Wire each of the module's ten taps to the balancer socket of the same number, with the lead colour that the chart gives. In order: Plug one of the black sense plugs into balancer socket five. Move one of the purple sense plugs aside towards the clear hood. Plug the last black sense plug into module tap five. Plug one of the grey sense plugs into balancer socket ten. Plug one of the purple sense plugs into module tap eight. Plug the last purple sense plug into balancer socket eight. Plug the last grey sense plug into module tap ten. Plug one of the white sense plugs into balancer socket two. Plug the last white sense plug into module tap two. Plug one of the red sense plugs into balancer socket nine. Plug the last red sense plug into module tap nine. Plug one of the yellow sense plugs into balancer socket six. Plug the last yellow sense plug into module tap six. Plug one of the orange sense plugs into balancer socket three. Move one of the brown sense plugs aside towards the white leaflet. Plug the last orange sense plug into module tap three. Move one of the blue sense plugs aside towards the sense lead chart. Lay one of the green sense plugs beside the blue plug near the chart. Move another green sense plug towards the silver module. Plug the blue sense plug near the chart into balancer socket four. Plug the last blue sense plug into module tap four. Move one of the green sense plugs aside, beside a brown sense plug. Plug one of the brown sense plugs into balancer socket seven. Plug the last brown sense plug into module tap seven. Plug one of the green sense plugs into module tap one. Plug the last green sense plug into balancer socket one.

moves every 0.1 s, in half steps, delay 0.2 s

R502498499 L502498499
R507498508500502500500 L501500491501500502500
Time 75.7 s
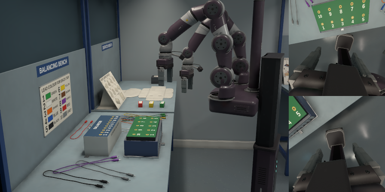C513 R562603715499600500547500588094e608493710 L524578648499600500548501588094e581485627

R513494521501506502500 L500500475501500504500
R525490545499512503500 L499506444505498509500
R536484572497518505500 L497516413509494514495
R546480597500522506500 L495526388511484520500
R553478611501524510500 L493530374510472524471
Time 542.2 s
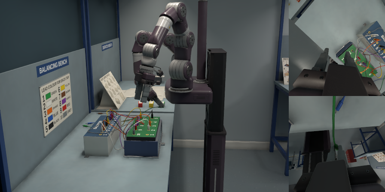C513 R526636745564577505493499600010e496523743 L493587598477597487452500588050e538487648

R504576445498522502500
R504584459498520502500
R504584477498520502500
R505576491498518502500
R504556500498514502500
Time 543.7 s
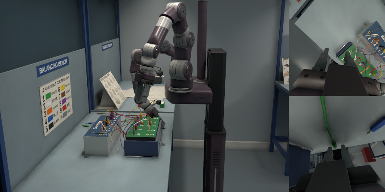C513 R527664727563577487520500598043e490551735 L493587598477597488452500588050e538487647

R502468502
R502484502
R502494502
hold
hold
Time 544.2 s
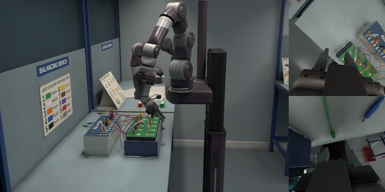C513 R527656727563577487520500598050e491542735 L493587598477597488452500588050e538487647

R488500503500510500500
R470500505502524502500
R441500510502548504500
R413500515504568504500
R393500520505582506500
R382502523505588508500
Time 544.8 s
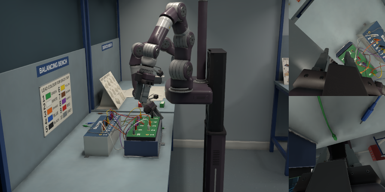C513 R520656728559578477537499593050e490542742 L493587598477597488452500588050e538487647

R378500523505592508500
R376500523503592508500
R374500526501592508500
R372498528499592510500
R368496530497592510500
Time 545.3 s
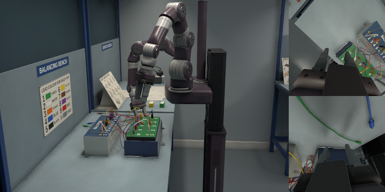C513 R490656733524581446592500540050e489541763 L493587598477597488452500588050e538487647

R367494532493590513500
R365492533489588513500
R363490537486586516500
R361488537484580518500
R359488539482574518500e485534488
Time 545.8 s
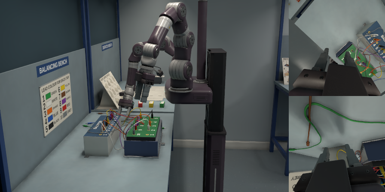C513 R455655741471578444592507461050e492544769 L493587598477597488452500588050e538487647

R357488540480568518500
R359490539480562518500
R367494536482552516500
R385504533483540514500
R424516520491526509500
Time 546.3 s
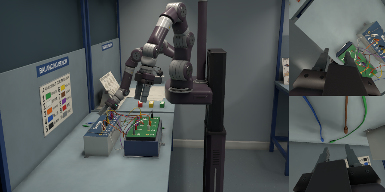C513 R418652752431562464550505413050e488554767 L493587598477597488452500588050e539487648

R465526508497512506500
R492518501
R502506498
hold
hold
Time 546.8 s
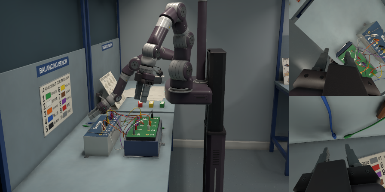C513 R401656757421555473532499405050e485567766 L492587598477597488452500588050e539487648

hold
hold
R502506500500500500473
R504516502500502500500
R504528502
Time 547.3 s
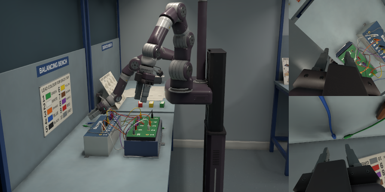C513 R401657756420555474531500405049e485567765 L493587598477597488452500588050e539487648

R504536502
R504534502
R504528502
R502516502
R502508502
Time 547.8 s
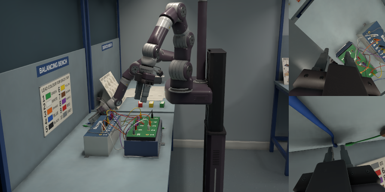C513 R401665756420555474531500405023e485575765 L493587598477597488452500588050e539487648

hold
hold
hold
R504504500500502498477
hold
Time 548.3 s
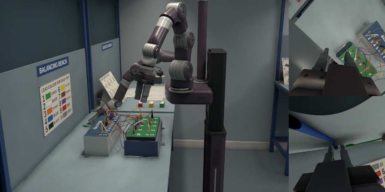C513 R401666756420554474531500405023e486577765 L493587598477597488452500588050e539487648

hold
hold
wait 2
R504496498
R510482495500498498500
R525452485500492500500
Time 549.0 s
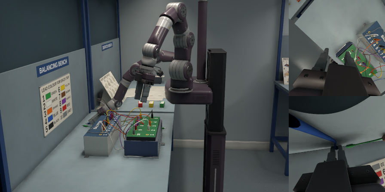C513 R401666757420554475530500405011e486577765 L493587598477597488452500588050e539487648

R544424475502484500500
R566408459506474495500
R585404447507466493500
R594404440509458493500
R596406439513452491500
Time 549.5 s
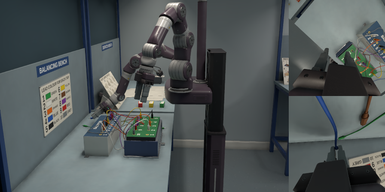C513 R409653752423556469539502408011e487560765 L493587598477597488452500588050e539487648

R594408438517446486500
R596410437518442484500
R596414439522438484500
R600418441526434483500
R602430439533432484500
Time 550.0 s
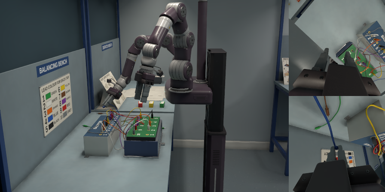C513 R433629737445568451572508432011e496528761 L493587598477597488452500588050e539487648

R606446438537428486500
R606468434539426490500
R599486431539422492500
R578498421540420498500
R555502412539418504500
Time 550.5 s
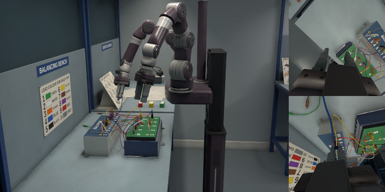C513 R459614721484587453599511487011e506506750 L493587598477597487452500588050e539487648

R530502404537418510500
R511502400538420514500
R501504397537424522500
R493504394533426529500
R480504390530430535500
